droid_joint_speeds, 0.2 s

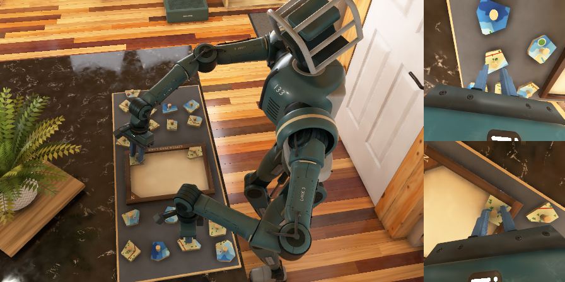R joints 90 -8 -111 40 -72 63 -7, 601 71 42, 15 19 -97, 79 -61 0, 27. L joints 40 74 -38 107 -101 96 28, 401 407 70, 0 0 -100, 3 -100 0, 26. Torso joints 461. Base. Camera 363 1033 1236, -2 -66 -75, -100 1 2

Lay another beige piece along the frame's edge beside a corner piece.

[0.20, 0.15, 0.05, 0.24, 0.03, 0.13, 0.07, 0.75, 0.00, 0.00, 0.00, 0.00, 0.00, 0.01, 0.00, 0.76, 0.000, 0.000, 0.000, 0.00]
